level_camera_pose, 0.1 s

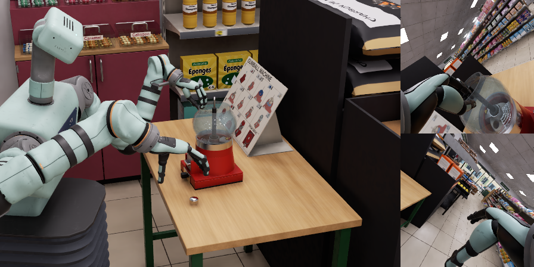R -39 626 1138, 20 97 11, 97 -21 9, 81, tips 13 -10 103, 18 89 104, 3 90 105. L -4 776 1901, 38 91 -18, -82 42 38, 1, tips 13 -34 104, 18 -48 106, 4 -48 107. Base. Camera 1037, 0 42 91, 100 0 0
R490657534520597511597479509081t500500500i500500500m500500500 L499694725538591482418542538001t500500500i500500500m500500500 B500500500

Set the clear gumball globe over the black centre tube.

R490657535 L499690725538591482417542538008t500505500i500496499m501495499
